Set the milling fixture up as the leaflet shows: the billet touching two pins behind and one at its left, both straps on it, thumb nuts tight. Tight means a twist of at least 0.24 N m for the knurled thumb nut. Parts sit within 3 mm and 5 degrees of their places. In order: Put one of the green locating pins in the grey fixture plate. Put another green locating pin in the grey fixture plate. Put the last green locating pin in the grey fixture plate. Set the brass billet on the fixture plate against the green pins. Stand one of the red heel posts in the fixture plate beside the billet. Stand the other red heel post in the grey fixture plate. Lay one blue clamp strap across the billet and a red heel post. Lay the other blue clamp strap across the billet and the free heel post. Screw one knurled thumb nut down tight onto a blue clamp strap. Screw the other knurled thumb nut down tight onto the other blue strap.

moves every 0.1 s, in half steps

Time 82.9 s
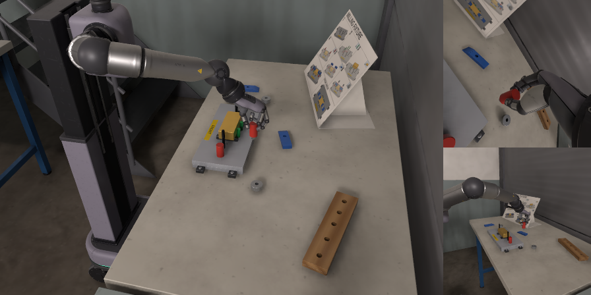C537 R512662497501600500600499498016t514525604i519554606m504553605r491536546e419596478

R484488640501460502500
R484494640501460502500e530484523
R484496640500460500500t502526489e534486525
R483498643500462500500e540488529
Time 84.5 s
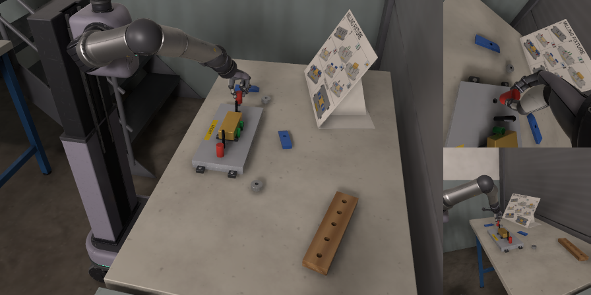C537 R504677562500600500582500557016t513525604i519553606m504553605r491536546e444595498

R498522501
hold
Rt504528489i497486495m500488495
hold
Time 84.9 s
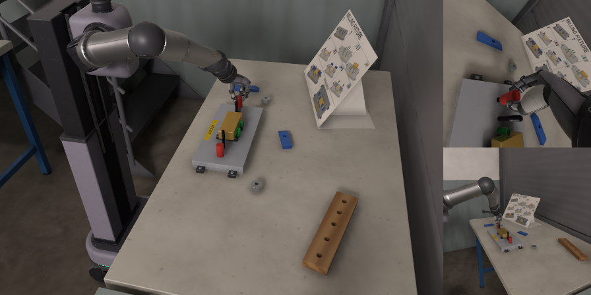C537 R504680562500600500582500557015t510524604i520551605m505553605r491536546e445597498

hold
hold
R499498503
R498502505502500499500t506527489i498485494m500487494
R497506506503500501500
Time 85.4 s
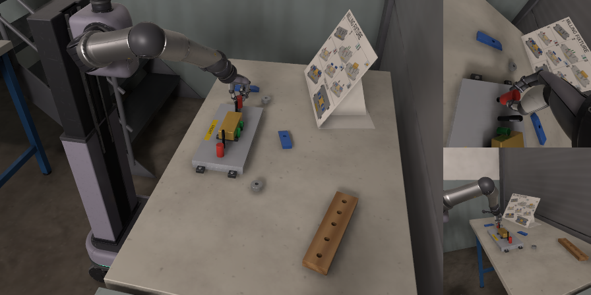C537 R504680562500600500582500557016t510524604i520552606m505553606r491536546e445597498

R497510506
R497512504
R499512503
R499512503
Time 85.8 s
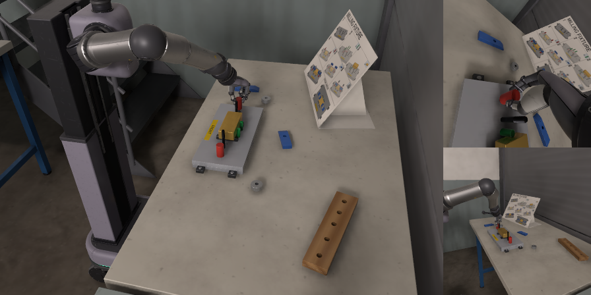C537 R504682562500600501582500557016t511524604i520552606m506553605r491536546e446599498

R498512501
R498512501t506528489
R498510501
hold
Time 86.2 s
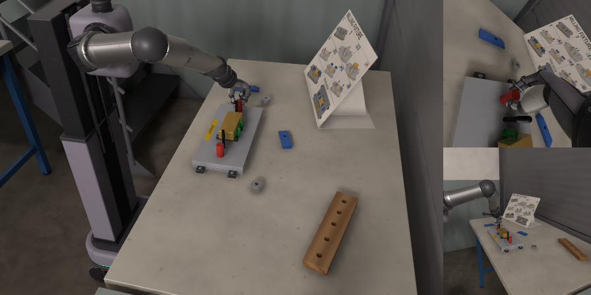C537 R504685562500600501582500557016t511524604i520552606m506553605r491536546e446600498

hold
hold
R497500504t505524491i498487495m499489495
R497502504t502510497i499494498m500495498
Rt500499500i500501500m500501500
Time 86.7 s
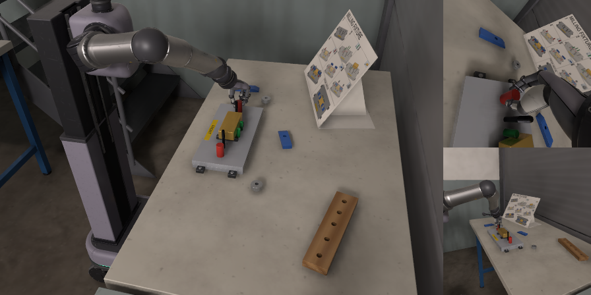C537 R504685562500600501582499557016t512524604i521552606m505553605r491536546e446601498

R499498503t500498500i499502500m500502500
R499482503t500497500i500503500m500503500
R499462503497500499500t501500500i500501500m500501500
R498444505497498499500t500497500i500505500m500504500
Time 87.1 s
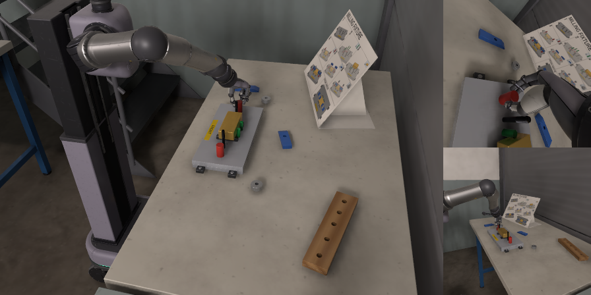C537 R504683562500600501582500557022t512521604i520555606m505556606r491536546e446599498

R499438512497496499500t501490500i500512500m500511500r500499504e486464503
R504444529499488498500t501491500r501497505
R509454552500478500500r501499505
R515466576500466500500m500502500r500499505
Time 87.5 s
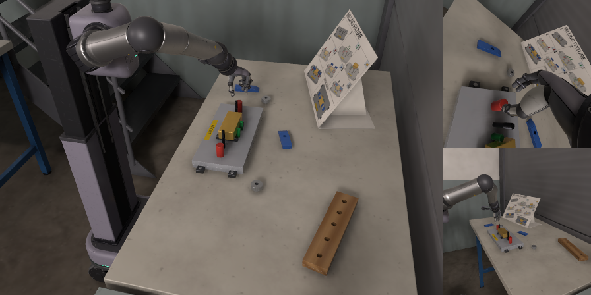C537 R504673566500600500578500562041t513513605i520566606m505566606r492534551e445594500

R518476594500458500500r500500504
R519486603500454500500r500499503e546546544
R519496603500454500500i500499500e550564548
R519506603502454499500r500500501
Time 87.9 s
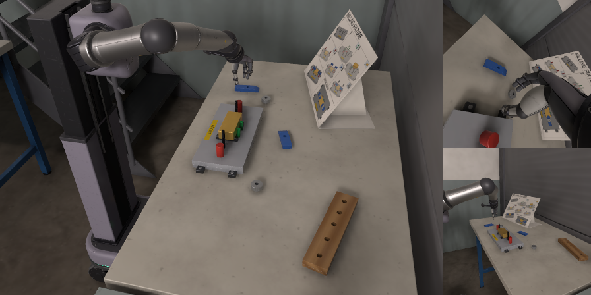C537 R508670582500600500560500580042t513512604i520567606m506567606r492534555e452600508

R519516603502454499500
R519526603502454499500
R519536603500454500500
R517550595500458500500
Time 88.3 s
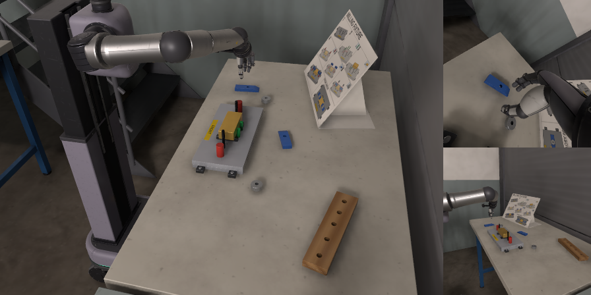C537 R511674600500600500536500593042t513512604i520566606m505567606r492534555e460613521

R513562584501462497500
R510564561501472497500
R505560540501482497500
R501548520
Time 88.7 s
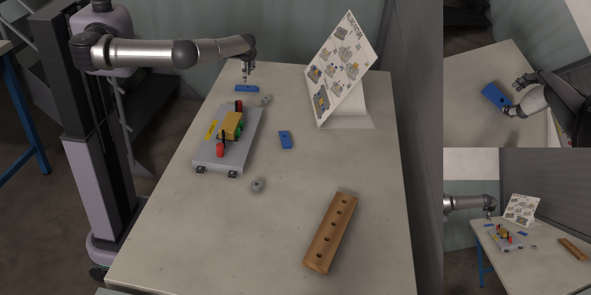C537 R513684611500600500520500598042t513512604i520566606m505567606r492534555e462625535

R500536509
R499522503
R498510501500500500500
hold
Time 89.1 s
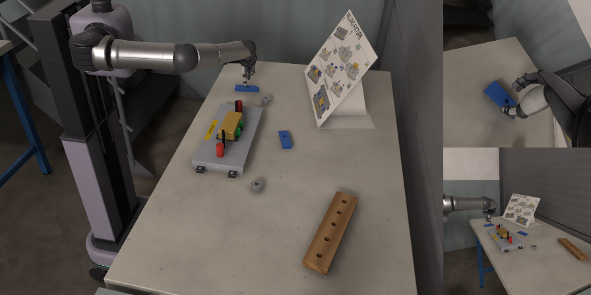C537 R513690613500600500517500598042t513512604i520566606m505567606r492534555e462628537

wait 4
R499500498
hold
hold
hold
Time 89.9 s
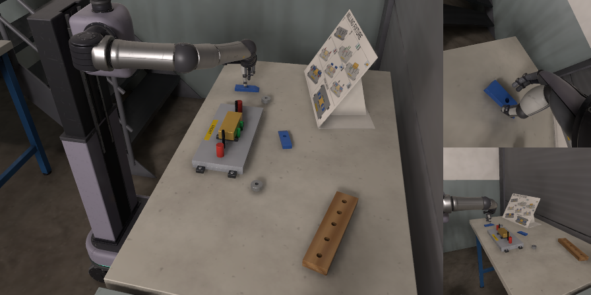C537 R513690612500600500517500598042t513512604i520566606m506567606r492534555e462628537

R498508501
R498518501
R498526501e498522505
R498528501498498501500e495524507
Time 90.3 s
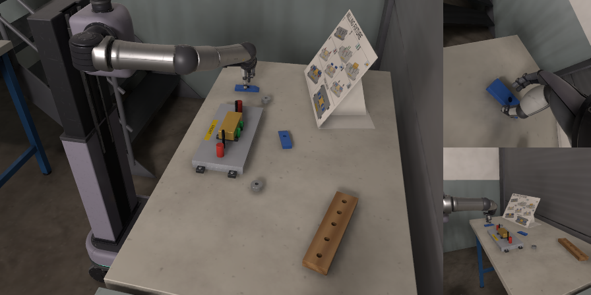C537 R513693612500600500517500598042t513512604i520566606m506567606r492534555e462630537

R498526501
R498522501t500504500i500495500m500495500
R498514501t500505500i500494500
Rt500505500i500494500m500494500
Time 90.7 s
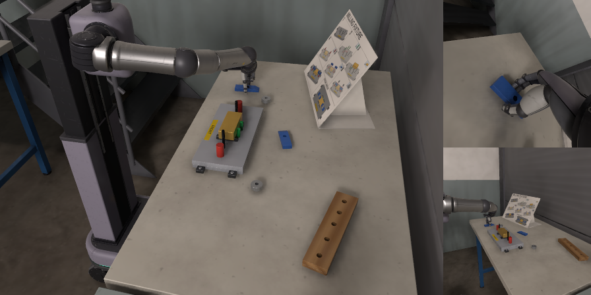C537 R513697612500600500516500599036t513514605i520563606m505563606r492534555e462633539

R498502501t500505500i500493500m500494500
Rt500504500i500493500m500494500
Rt500504500i500498500m500494500
Rt500501500i499497499m500499499
Rt501510498i499494498m500496498r500500499
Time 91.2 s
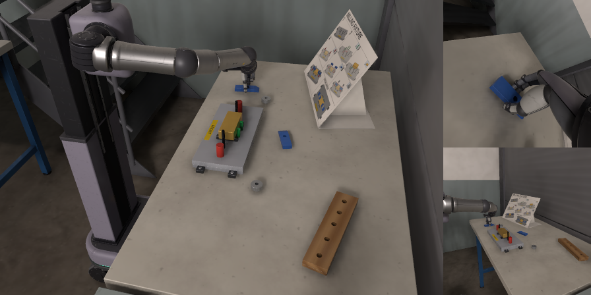C537 R513697612500600500516500599027t513517605i520557606m506558606r492534555e462633539

Rt501518495i498489497m499492496r500500497
Rt502523493i498487496m499489496
R500496500
R500480500502502499500t502522493i499486496m500489496r500500498
